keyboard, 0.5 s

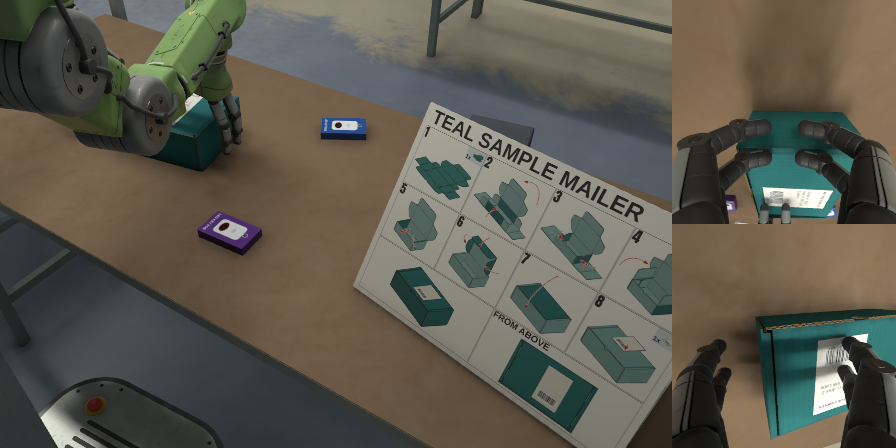R -257 639 985, -27 96 11, -88 -29 37, 126, tips 19 -73 147, 18 73 146, -18 73 147, -18 -73 146. L -462 639 1083, 22 97 -9, 39 -1 92, 25, tips 18 21 130, 18 -20 130, -18 -20 130, -18 20 130. Base. Camera 1494, 0 67 74, 100 0 0

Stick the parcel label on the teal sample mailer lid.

R> d30 r44 s28 i3 e1 l5 x1 L> a25 r46 s5 i7 j1 z48 thumb 0 24 16 index 0 -24 16 middle 0 -32 12 ring 0 26 13
